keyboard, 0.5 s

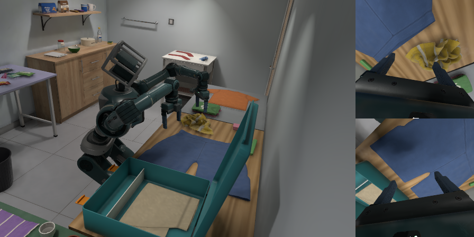R 26 624 1202, 9 100 -1, 63 -6 77, 99. L 214 674 1537, 8 100 -5, -39 8 92, 99. Base. Camera 1646, 4 45 89, 100 -9 0

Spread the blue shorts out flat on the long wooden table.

R> d24 f1 s26 i1 e20 l4 x5 L> d15 r1 s14 k3 q17 l2 x5
